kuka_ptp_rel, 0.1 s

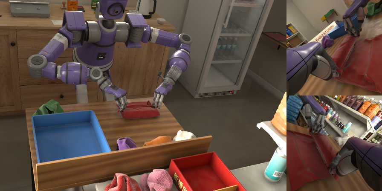R joints 95 48 -82 125 27 -44 49, 492 -3 45, 26 25 -93, 66 65 36, 0, tips 14 37 125, 20 49 125, 4 48 126, -12 47 122. L joints 107 75 -94 116 100 -18 -25, 502 184 43, 23 -28 -93, -60 72 -36, 0, tips 14 -39 125, 19 -50 125, 5 -48 126, -12 -46 122. Torso joints 339. Base. Camera 1686 -533 927, -75 40 -52, 38 91 16

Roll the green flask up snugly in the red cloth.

R: PTP_REL {A1 -0.96, A2 0.13, A3 0.15, A4 -0.21, A5 -1.17, A6 0.74, A7 0.22}
L: PTP_REL {A1 -0.84, A2 -0.18, A3 0.20, A4 -0.39, A5 1.08, A6 0.52, A7 -1.44}
